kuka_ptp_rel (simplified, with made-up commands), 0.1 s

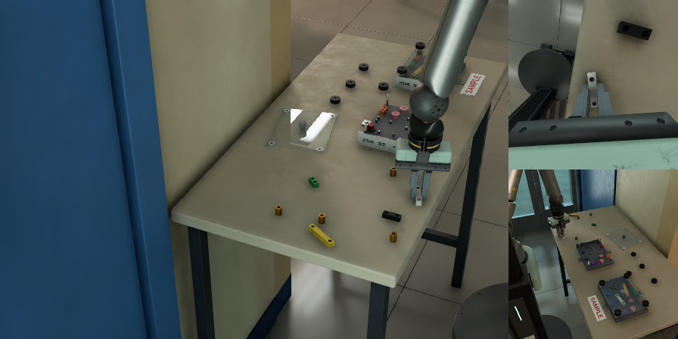R joints 52 32 3 132 -6 16 -61, 285 -280 814, 0 0 -100, 31 -95 0, 11. Torso joints 520. Camera 1689 48 1849, -73 -38 -57, -44 90 -3

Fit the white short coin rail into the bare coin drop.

PTP_REL {A1 0.25, A2 -0.92, A3 0.20, A4 0.18, A5 0.05, A6 0.72, A7 -0.12}
GRIP(0.0)
